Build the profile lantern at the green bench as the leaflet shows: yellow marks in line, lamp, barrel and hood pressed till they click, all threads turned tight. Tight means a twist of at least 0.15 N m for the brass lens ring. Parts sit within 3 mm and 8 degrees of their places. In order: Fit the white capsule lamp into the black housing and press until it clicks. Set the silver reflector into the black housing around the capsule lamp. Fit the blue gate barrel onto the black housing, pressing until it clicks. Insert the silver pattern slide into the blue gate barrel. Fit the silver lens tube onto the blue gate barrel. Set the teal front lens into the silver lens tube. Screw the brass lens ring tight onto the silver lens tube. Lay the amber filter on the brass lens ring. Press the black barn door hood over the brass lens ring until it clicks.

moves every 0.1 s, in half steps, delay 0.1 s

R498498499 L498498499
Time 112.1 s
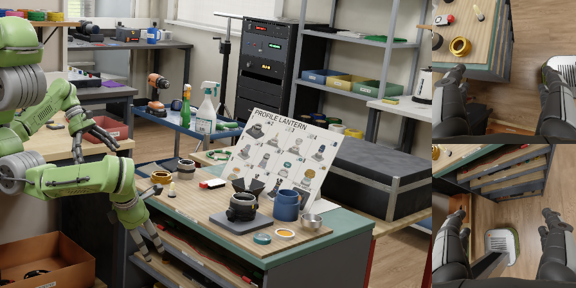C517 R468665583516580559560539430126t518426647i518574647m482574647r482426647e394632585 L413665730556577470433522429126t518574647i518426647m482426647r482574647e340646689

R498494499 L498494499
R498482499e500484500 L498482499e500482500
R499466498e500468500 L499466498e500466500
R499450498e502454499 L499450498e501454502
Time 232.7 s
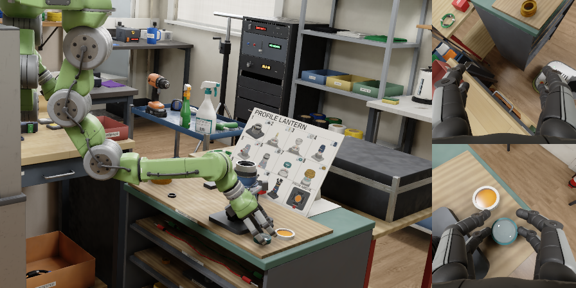C517 R554682634565576504506500400038t518472646i518525645m482532646r482469646e436635630 L382642775563577507484522404126t518574647i518426647m482426647r482574647e359620701

Rt500496502i500508503m500498501r500501501
Rr500501501
Ri500517505m500498501r500502501
Rt500496501m500496500
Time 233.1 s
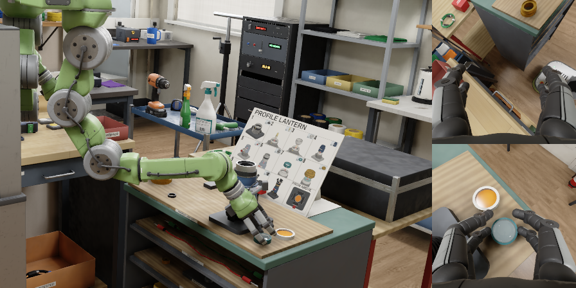C517 R554682634565576504506500400039t518472647i518527647m482532647r482468647e436635630 L382642775563577507484522404126t518574647i518426647m482426647r482574647e359620701

R498498499r500504500
R494484495501500502500r500505500
R488466489m500495499r500505499
R477442478504498505500r500506499
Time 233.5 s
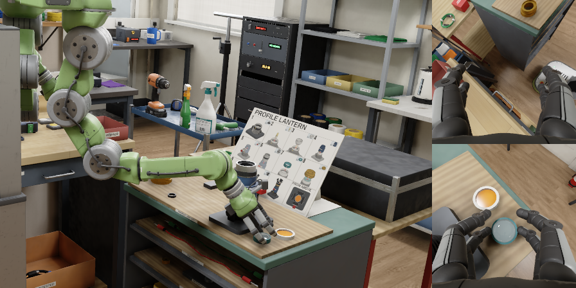C517 R553680634565576504506500400043t518471647i518529647m482532647r482468648e436635630 L382642775563577507484522404126t518574647i518426647m482426647r482574647e359620701

R463424469505494509500m500494499
R461404476505492509500r500506499
R467392489505494509500m500493498
R477388507504494507500r500507498
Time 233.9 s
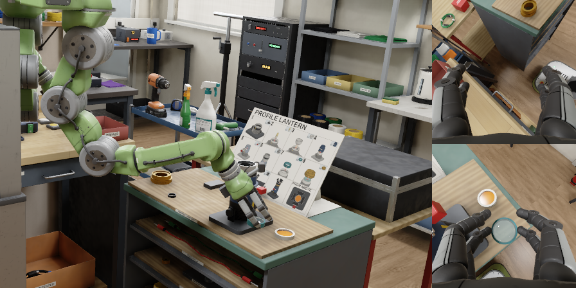C517 R546661629560580510510504401043t518471647i518529647m482532647r482468647e434631629 L382642775563577507484522404126t518574647i518426647m482426647r482574647e359620701

R483386520504494507500m500492498
R487388533504494505500r500508498
R491392540501494504500
R492394550501494502500m500491498r500508498
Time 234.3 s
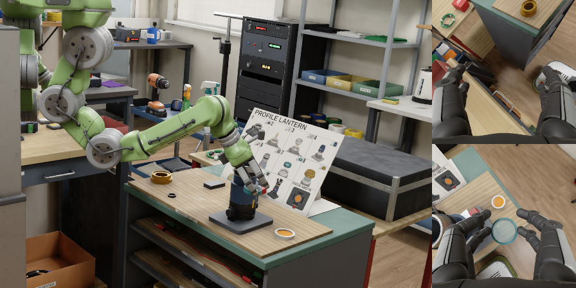C517 R543642634557581513514507401043t518471647i518529647m482532647r482469647e438626629 L382642775563577507484522404126t518574647i518426647m482426647r482574647e359620701

R492398557500496500500r500509498
R489404566499496498500
R484418576499496496500m500490498
R473450583498496494500r500510498
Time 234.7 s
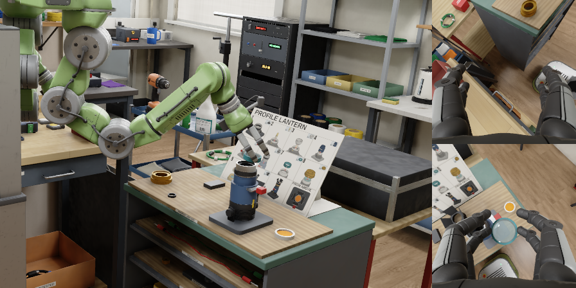C517 R541620648557581514517505402043t518471647i518529647m482531647r482469647e445618632 L382642775563577507484522404126t518574647i518426647m482426647r482574647e359620701

R462488587498498492500
R453532567497498490500m500489498
R453560544495498491500
R462560520496498493500r500511498
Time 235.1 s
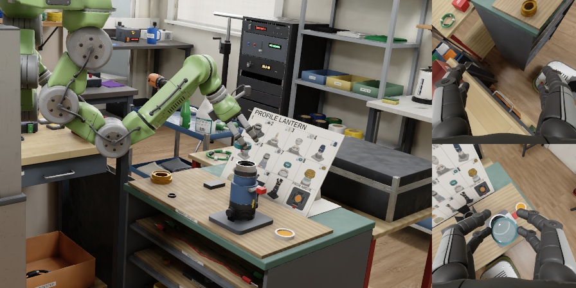C517 R533624662562577513518501402043t518471647i518529647m482531647r482469647e436623634 L382642775563577507484522404126t518574647i518426647m482426647r482574647e359620701

R475544508498498494500m500488498
R488522502
Rr500512498
Rm500487498
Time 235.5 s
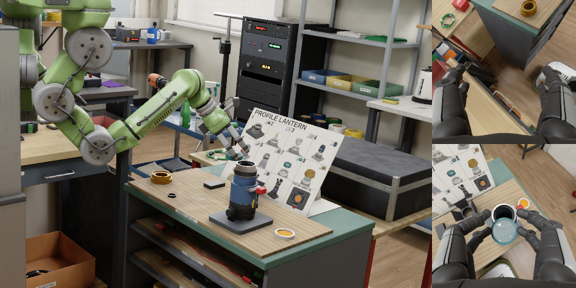C517 R529630663564576513519500402043t518471647i518529647m482531647r482469647e430626633 L382642775563577507484522404126t518574647i518426647m482426647r482574647e359620701

Rr500513497
R498498499m500487497
Re491490499
R504500499499500502500
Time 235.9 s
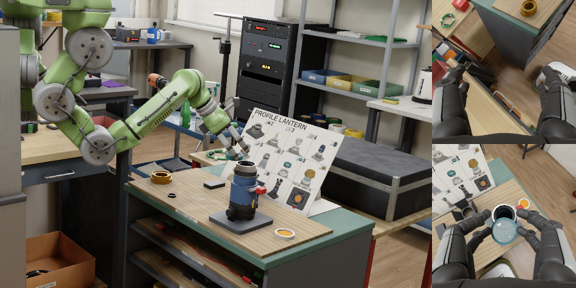C517 R530630663564576513519500402043t518471647i518529647m482531647r482469647e430626633 L382642775563577507484522404126t518574647i518426647m482426647r482574647e359620701

R513502500498500507500m500486497r500514497
R526506503496500516500m500486496
R540504507496500522500
R544504507497500524500r500515497
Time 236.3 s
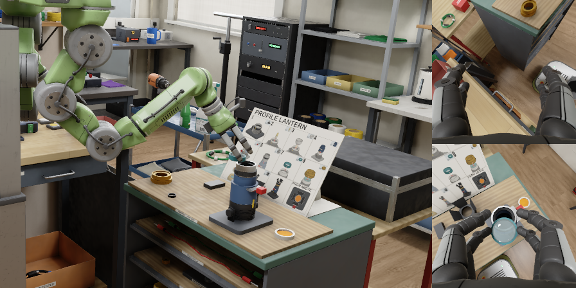C517 R533631664558581511519500402043t518471647i518529647m482531647r482469647e434623634 L382642775563577507484522404126t518574647i518426647m482426647r482574647e359620700

R540502507496500522500
R526504503497500518500m500485496
R510510499
R502510499r500516496
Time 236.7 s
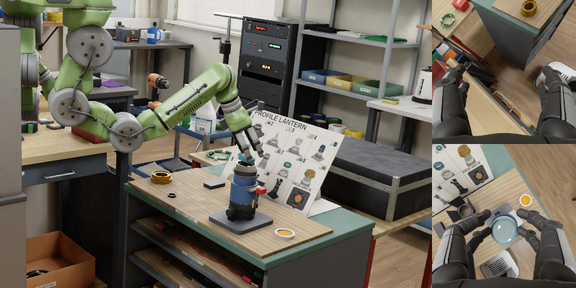C517 R540633665545589509519500402043t518471647i518529647m482531647r482469647e449616638 L382642775563577507484522404126t518574647i518426647m482426647r482574647e359619700

R502504501
R502500501501500491500m500485496
R496504499502500480500m500484496r500517496
R489508497504500472500
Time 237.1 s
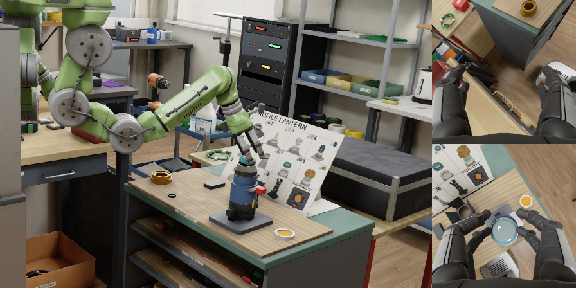C517 R541634666551586510519500402043t518471647i518529647m482531647r482469647e446619638 L382642775563577507484522404126t518574647i518426647m482426647r482574647e359619700

R484512495507500469500
R486510496505500475500
R491504497502500487500r500518496
Rm500483496
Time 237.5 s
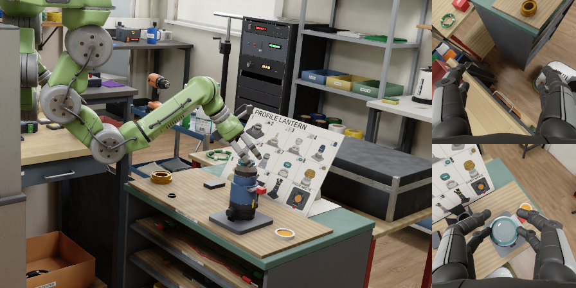C517 R539635665564576512519500402043t518471647i518529647m482531647r482469647e436625634 L382642775563577507484522404126t518574647i518426647m482426647r482574647e359619700

hold
R500504500
Rr500519495
Rt500496500i500504500m500486497r500515496
Rt500490500i500510500m500493498r500509497
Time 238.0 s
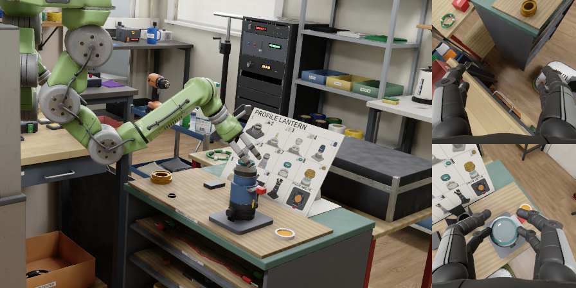C517 R539635665564575512519500402043t518471647i518529647m482531647r482469647e435625634 L382642775563577507484522404126t518574647i518426647m482426647r482574647e359620700

Rt500488500i500512500m500497498r500504498
Rm500499498r500502499
Rm500500499r500500499
Rm500501500r500498500
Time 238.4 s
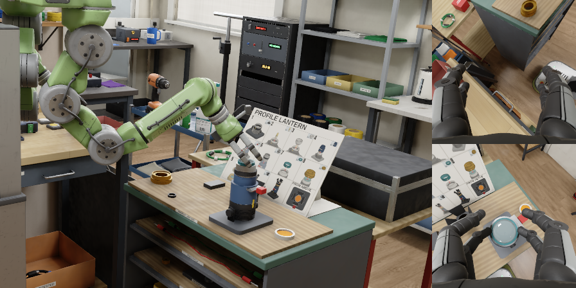C517 R539636665564576512519500402066t518459647i518540647m482533645r482469646e435625634 L382642775563577507484522404126t518574647i518426647m482426647r482574647e359620700

Rm500503500r500496500
Rm500504501r500495501
Rm500505501r500494501
Rm500505501r500494501
Rm500505501r500495501
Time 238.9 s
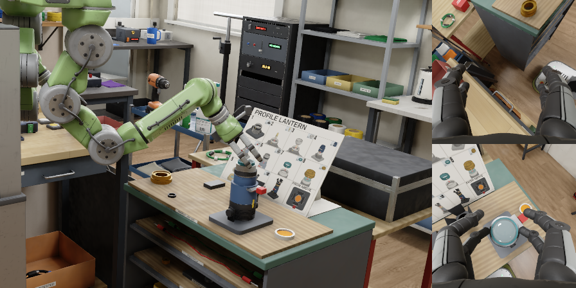C517 R539636665564576512519500402067t518458647i518541647m482537646r482464646e435625634 L382642775563577507484522404126t518574647i518426647m482426647r482574647e359620700

hold
Rm500502500r500498500
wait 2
R491482497
R483464499t500499500i500502500m500502500r500498500
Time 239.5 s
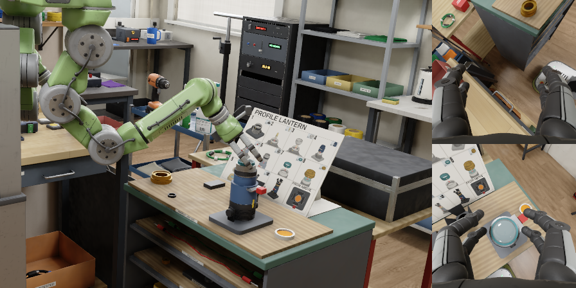C517 R539636665564576512519500402067t518458647i518541647m482541647r482459647e435625634 L382642775563577507484522404126t518574647i518426647m482426647r482574647e359620700

R471450515497496505500
R461452535493492511500
R447478558488490516500
R437510574487488519500
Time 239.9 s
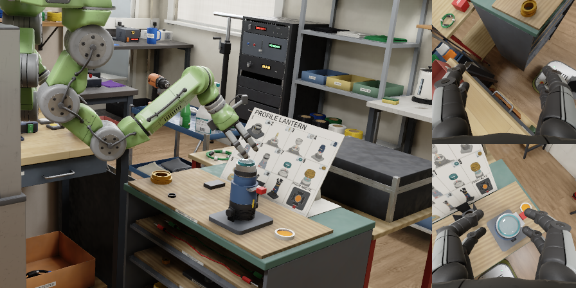C517 R534628668561578512522498402069t518458647i518543647m482543647r482457647e437622636 L382642775563577507484522404126t518574647i518426647m482426647r482574647e359620700

R430532580489488520500
R432540579489486518500
R432546577489486520500
R433548575489486520500
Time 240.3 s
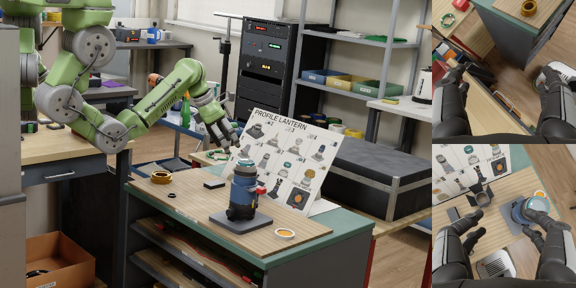C517 R520633684550586509530493405070t518458647i518543647m482543647r482457647e436619639 L382642775563577507484522404126t518574647i518426647m482426647r482574647e359620700

R435550574491486519500
R435554574491486519500
R435554574491484519500
R437554574493484519500
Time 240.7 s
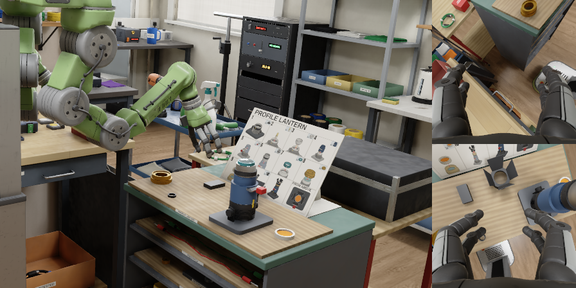C517 R504645701536593506542490410070t518458647i518543647m482543647r482457647e436618645 L382642775563577507484522404126t518574647i518426647m482426647r482574647e359620700

R437554574494484521500
R434554572496484520500
R434554572496484520500
R434554572496484520500
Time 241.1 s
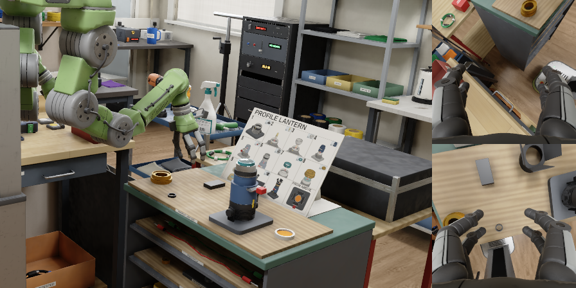C517 R491657716522597504553491416070t518458647i518543647m482543647r482457647e438618653 L382642775563577507484522404126t518574647i518426647m482426647r482574647e359620700

R437552574496486520500
R437550574496486520500
R438544571497486518500
R445536565499486517500
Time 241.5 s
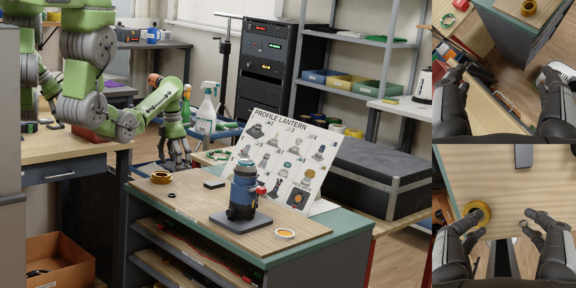C517 R477668732508600500562495422070t518458647i518543647m482543647r482457647e439618664 L382642775563577507484522404126t518574647i518426647m482426647r482574647e359619700

R456522549500488513500
R470510532503492510500
R486502515
hold
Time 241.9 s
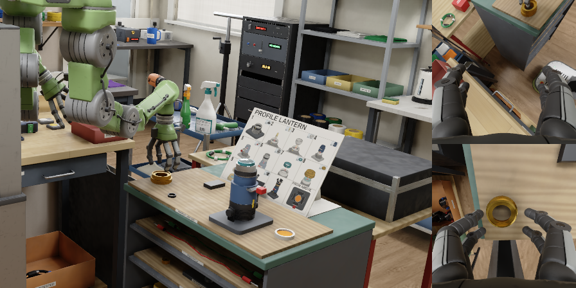C517 R468672741500600499568499427070t518458647i518543647m482543647r482457647e440617670 L382642775563577507484522404126t518574647i518426647m482426647r482574647e359619700

R501498498500500500500
R501500496
hold
hold
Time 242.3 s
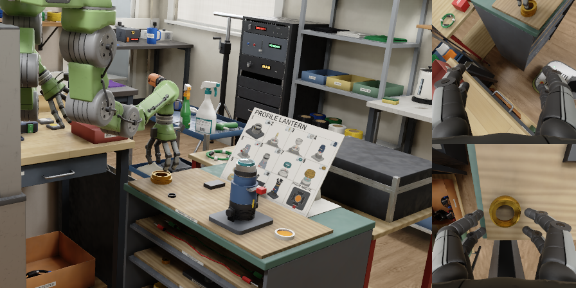C517 R468672741500600500568500427070t518458647i518543647m482543647r482457647e440617670 L382642775563577507484522404126t518574647i518426647m482426647r482574647e359619700

hold
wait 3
R501514498
R503528497
R501536496
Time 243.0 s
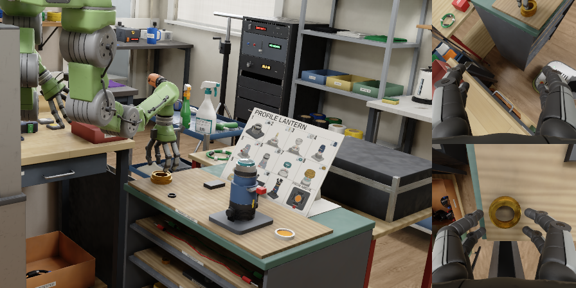C517 R469675741500600499568499427070t518458647i518543647m482543647r482457647e440618670 L382642775563577507484522404126t518574647i518426647m482426647r482574647e359619700

R499536498
R499530498
R499522498
R499512496
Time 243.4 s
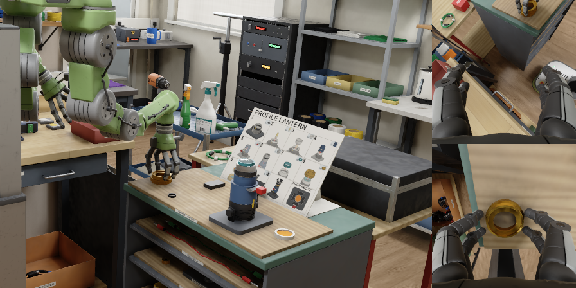C517 R469681741500600499568500427070t518458647i518543647m482543647r482457647e440620670 L382642775563577507484522404126t518574647i518426647m482426647r482574647e359619700

hold
hold
Rt500503500i500497500m500497500r500503500
Rt500508500i500492500m500492500r500508500
Rt500512500i500488500m500488500r500512500
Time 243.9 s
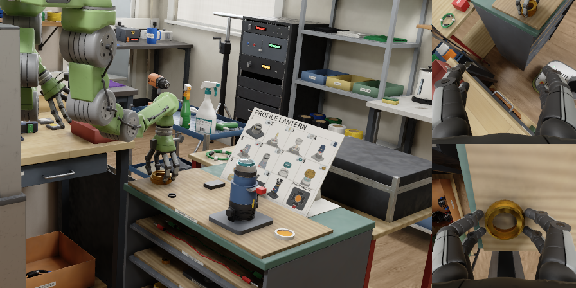C517 R469682741500600500568500427068t518459647i518542647m482542647r482458647e440620670 L382642775563577507484522404126t518574647i518426647m482426647r482574647e359619700

Rt500504499i500494499m500494499r500506499
Rt500504499i500493499m500492499r500506499
Rt500508498i500489498m500488498r500510498
Rt500510498i500488498m500487498r500512498
Ri500487498m500487498r500513498
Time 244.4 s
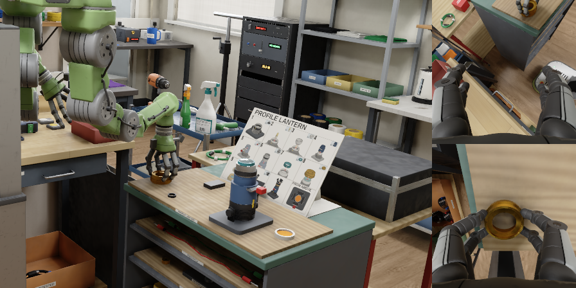C517 R469682741500600500568500427054t518465646i518535646m482536646r482465646e440620670 L382642775563577507484522404126t518574647i518426647m482426647r482574647e359619700

Rt500510499i500486498m500485498r500514498
Rt500511498i500485497m500484497r500515497
Rt500512498i500483497m500483497r500517497
R501498498t500513497i500482496m500481496r500518496
R502484499t500514497i500481496m500480496r500519496
R506464500502502499500t500515496i500479495m500479495r500521495
R519438500502504499500t500516497i500478495m500477495r500522495
R535422498500508500500t500517496i500476494m500476494r500524494
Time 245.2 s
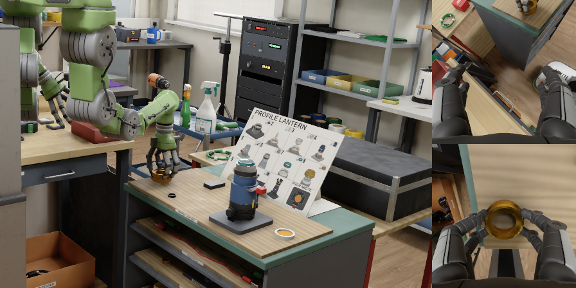C517 R469678741500600500567500426053t518466646i518535646m482535646r482466646e440618670 L382642775563577507484522404126t518574647i518426647m482426647r482574647e359619700

R548412487500508500500i500475494m500475494r500525494
R554414473500508500500t500518496i500473493m500473493r500526493
R560420457500510500500t500519495i500472492m500472492r500528492
R564424449500510500500t500520495i500471492m500470492r500529492
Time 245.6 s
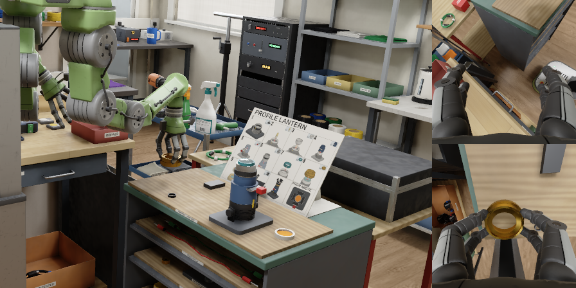C517 R479661738500600501563500422053t519466646i518535646m482535646r482466646e445611670 L382642775563577507484521404126t518574647i518426647m482426647r482574647e359619700

R563432439498510501500t500521494i500469491m500469491r500530491
R561438433498508501500t500522494i500468490m500468490r500532490
R562444429498508501500i500467490m500467490r500533490
R561448425498510501500t499523493i500466489m500465489r500534489e521460473
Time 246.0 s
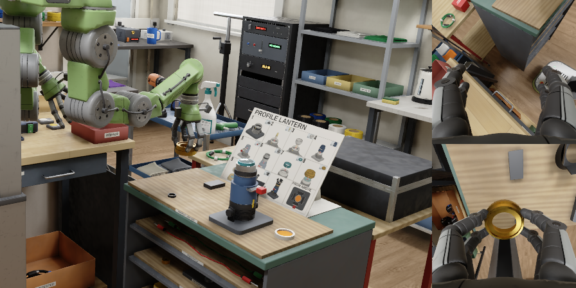C517 R491648728500600501558501419052t519467646i518535646m482535646r482466646e449606666 L382642775563577507484522404126t518574647i518426647m482426647r482574647e359619700

R560452421498510501500t499524493i500464488m500464488r500535488
R559454419499510498500t499525492i500463487m500463487r500537487
R558460417499508498500t500526492i500462487m500462486r500538487
R557460413498508501500t500527492i500461486m500460486r500539486
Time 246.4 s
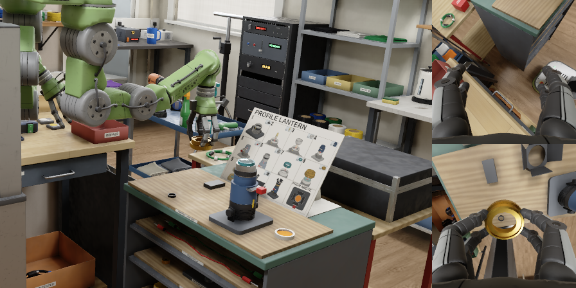C517 R503639713500600501553501415052t518467646i518535646m482535647r482466646e452599660 L382642775563577507484521404126t518574647i518426647m482426647r482574647e359619700

R555464412498510501500t500528491i500460485m500459485r500540485
R554466410498510501500i500458484m500458484r500541484
R550470409500508500500t499529490i500457483m500457483r500542483
R549474406499508498500t499530489i500456482m500456481r500543482
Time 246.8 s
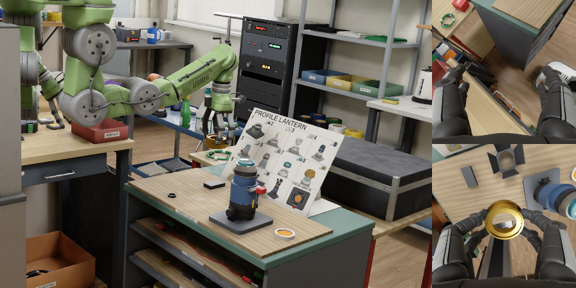C517 R517630694499600501546501411052t519467646i518535646m482535647r482466646e457592651 L382642775563577507484522404126t518574647i518426647m482426647r482574647e359619700

R544480403498510499500t500531489i501455481m501455481r501544481
R540484400498510499500t500532489i501454481m501454480r501545481
R531490405498508501500t500532488i501453479m501453479r501546479
R523498411500508500500t499533488i501452479m501452478r501548479e508506470
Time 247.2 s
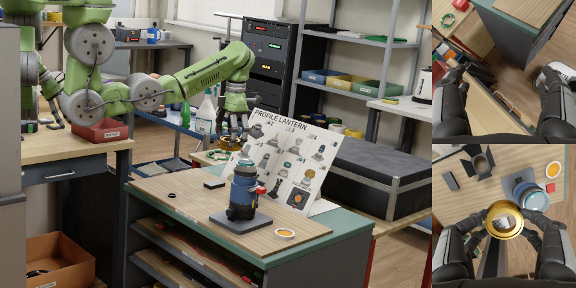C517 R526627674500600501541500409052t519467646i518535646m482535647r482466646e459589644 L382642775563577507484522404126t518574647i518426647m482426647r482574647e359619700

R512504429t499534487i501451478m501451477r501549478e503512476
R504506453499504498500t499535486i501450476m501450476r501549476e499512484
R499502477i501449476m501449475r501550476e498502494
Rt500537485i500448475m500448474r500551475e498500499
